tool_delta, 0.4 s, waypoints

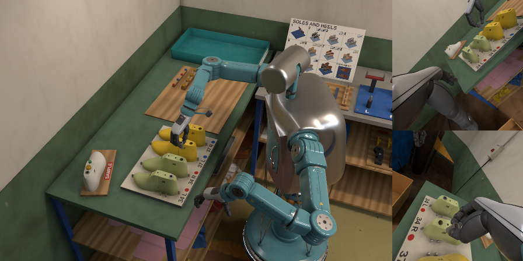R -101 1259 1300, 1 100 0, -74 1 -68, 8, tips 15 35 124, 24 58 125, 6 56 125. L 31 1249 941, 0 100 0, 91 0 -41, 96, tips 15 12 123, 21 -106 124, 4 -106 125. Base. Camera 2246, -2 67 74, 100 3 0

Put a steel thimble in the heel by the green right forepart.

R523522512499500491492t499508498i500498499m500494497 L500500500500500500500t500500500i500500500m500500500
